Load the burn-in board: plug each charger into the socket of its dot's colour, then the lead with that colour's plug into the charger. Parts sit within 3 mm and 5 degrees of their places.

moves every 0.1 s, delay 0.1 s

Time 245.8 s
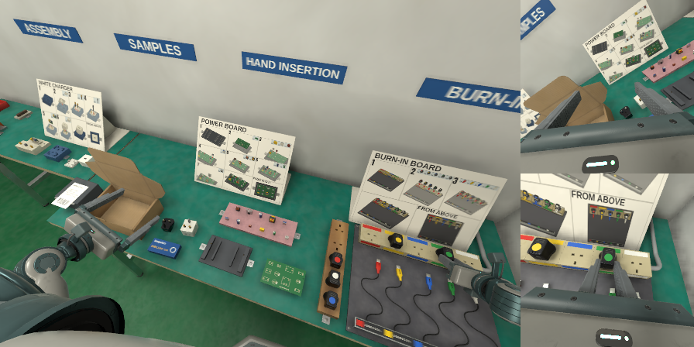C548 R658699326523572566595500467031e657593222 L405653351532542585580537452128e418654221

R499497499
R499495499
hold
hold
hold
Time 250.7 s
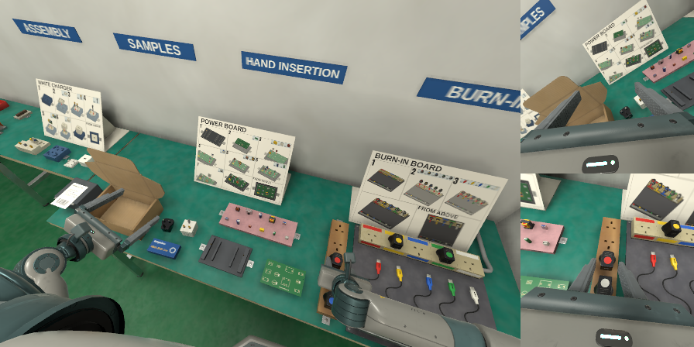C549 R562699322522576562594500467052e624632247 L405653350532542585580537452128e417654220

hold
hold
hold
R500499500499500500460
R500499500499500500460
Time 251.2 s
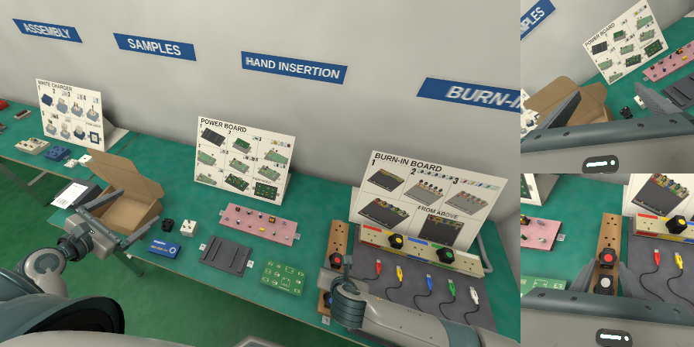C549 R562702322521576562594500467052e623633246 L405653350532542585580537452128e417654220

R500499500500500500460
hold
R501498500
R500487500e504495505
R501475500
R502460501
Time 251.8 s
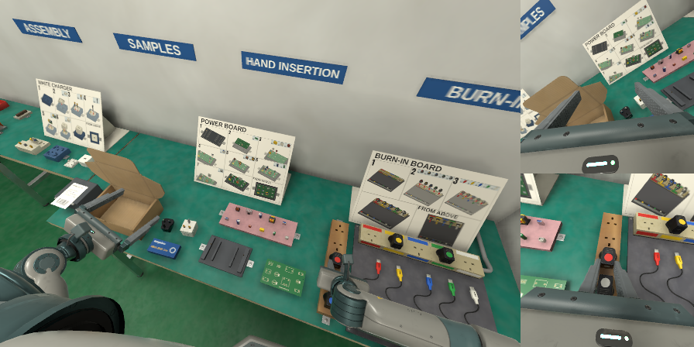C549 R563702322521576561595500467032e624632247 L405653350532542585580537452128e417654220

R508453503
R520455511
R534465519
R546480527
R554493531
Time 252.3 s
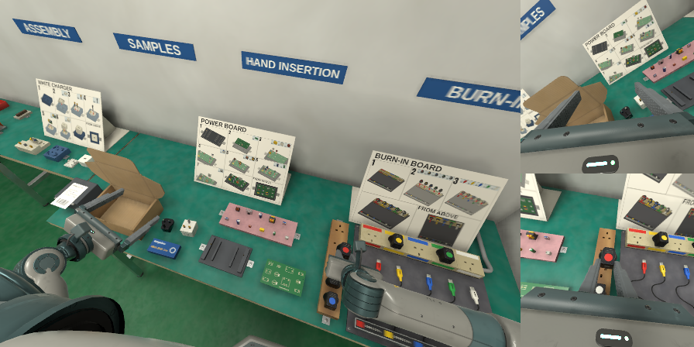C549 R567686325521576561594500467032e630625250 L405653350532542585580537452128e417654220

R558501534
R559504534
R557506533
R553508531500500501500
R540515523
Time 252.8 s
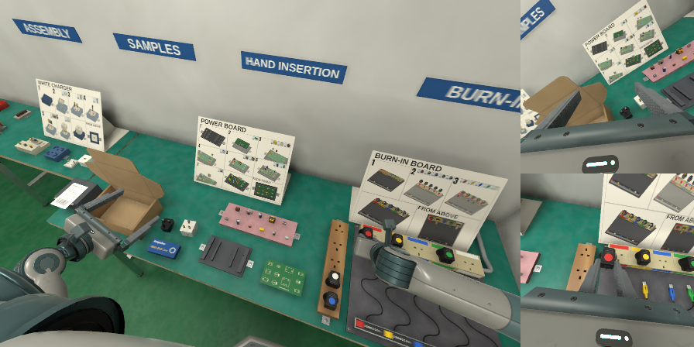C549 R590685339521576561594500467032e641613248 L405653350532542585580537452128e417654220

R526521514
R511518506
R504510501
hold
hold
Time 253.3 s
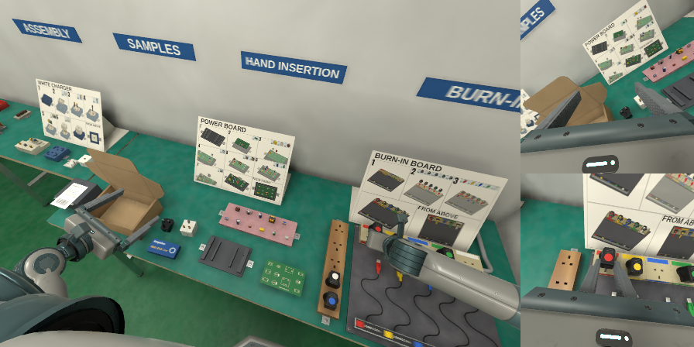C549 R601692345521576561594501467032e642611247 L405653350532542585580537452128e417654220

hold
R499501499
R499503499
R498506498501500499500
R499508498
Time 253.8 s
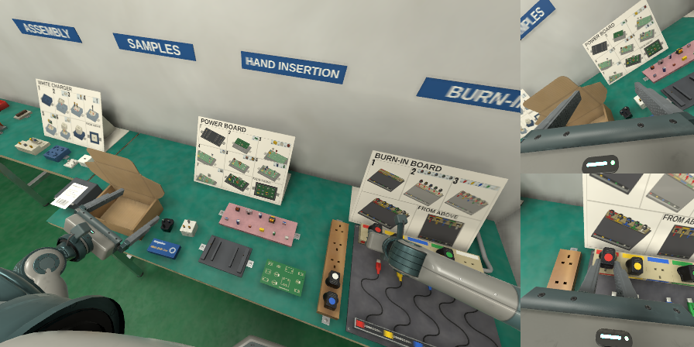C549 R601693345521577561594501467032e642611247 L405653350532542585580537452128e417654220

R499510498502500499500
R499512498502500499500
R499514498
R499516498
R500516499
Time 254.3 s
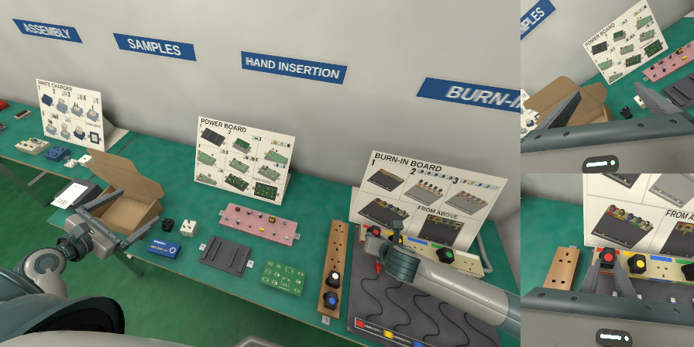C548 R601697345522574563594500467032e641614246 L405653350532542585580537452128e417654220

R500517499
R500516499
R500513499
R500504499
R500498499
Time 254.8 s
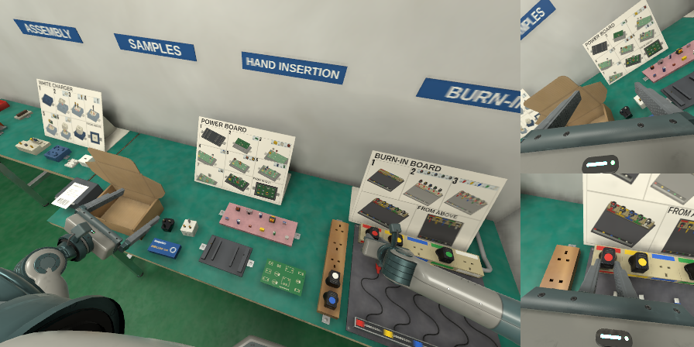C548 R601699346522573565595500467032e640616247 L405653351532542585580537452128e418654221

R500496499
hold
hold
hold
hold
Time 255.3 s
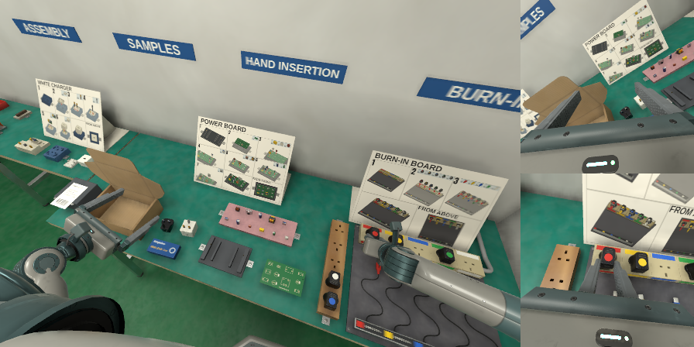C549 R600699344522575562595500467032e640615246 L405653350532542585580537452128e417654220

hold
R499498499501500500521
hold
R499500498
R499499498
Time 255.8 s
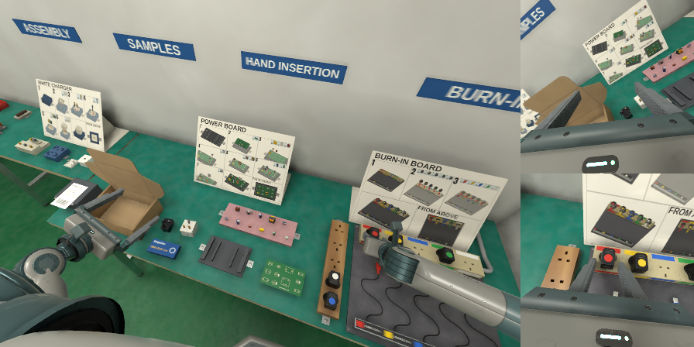C549 R600699345521575563595500467053e640615246 L405653350532542585580537452128e417654220

R498488495500501500500
R495477490500505503500
R489471484501517511500
R483474481501530519500
R479484481501539526500
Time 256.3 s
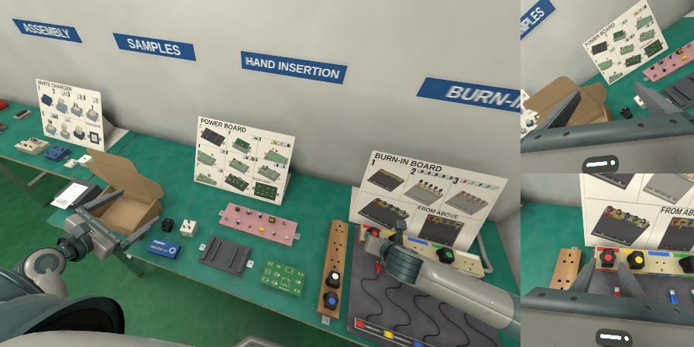C549 R599692341523576561591506459053e641614245 L405653350532542585580537452128e417654220

R478492483502544529500
R478498485502545530500
R477500486502546529500
R477501486501546529500
R477501485500547528500e474527498
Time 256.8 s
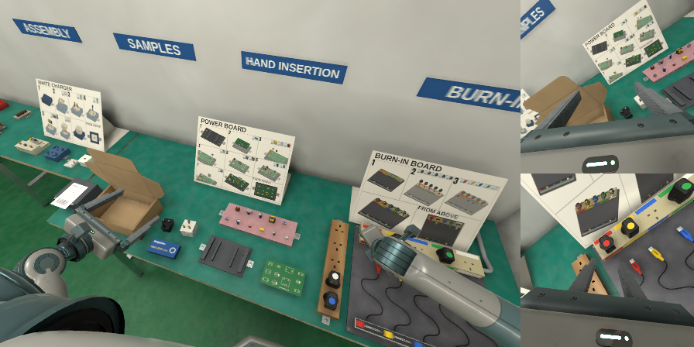C549 R590690335524584548542536417053e635623243 L405653350532542585580537452128e417654220

R477501485499548526500e471527500
R477501484498549523500
R477502484496550520500
R478502484494551517500
R478501483492551514500
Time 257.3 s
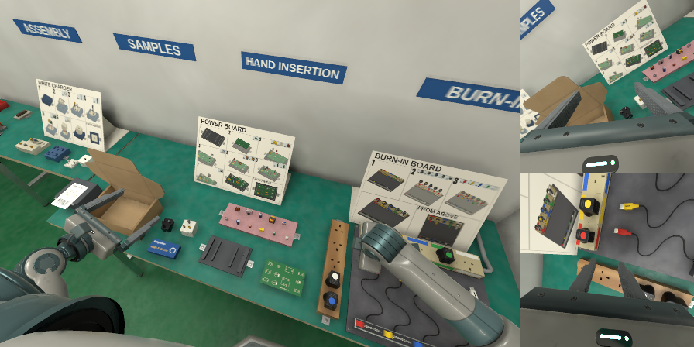C549 R581691329520593531468536412053e622635243 L405653350532542585580537452128e417654220

R478501483490552512500
R478500482488550509500
R478500483486549508500e457516523
R478500483485548508500e484497532
R478499484485548508500e505484536
